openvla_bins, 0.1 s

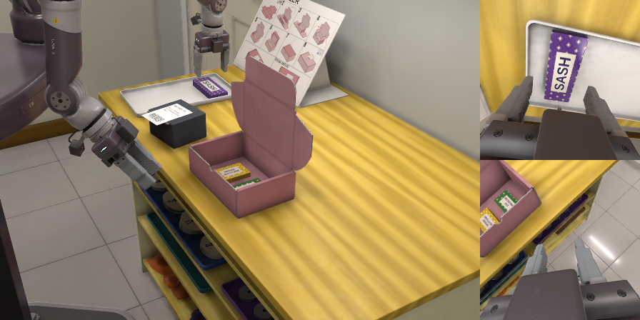R -181 28 1133, 65 68 34, -9 51 -86, 44. L -91 -285 1774, -6 80 60, -89 23 -40, 80. Base. Camera 737, -1 -86 -51

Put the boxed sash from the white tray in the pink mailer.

128 128 128 128 128 128 120 128 129 128 128 128 128 216 128 128 128
